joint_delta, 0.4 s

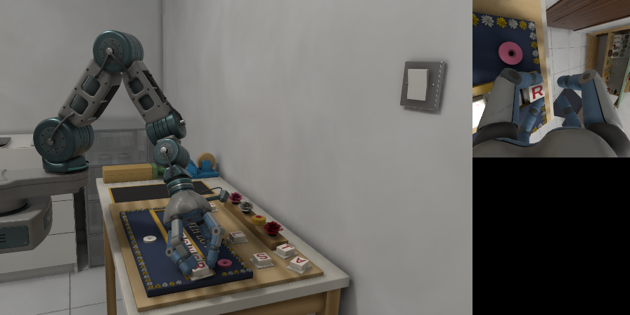R joints -9 36 27 130 31 -3 103, 492 -313 71, 10 -64 -76, -74 -56 37, 46, tips 0 -35 157, 28 0 155, 0 29 155, -36 0 157. Torso joints 562. Camera 271 -1071 484, 35 91 -22, 93 -36 3

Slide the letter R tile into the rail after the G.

R500473536446534566473505t500500500i506500502m500505501r501499500
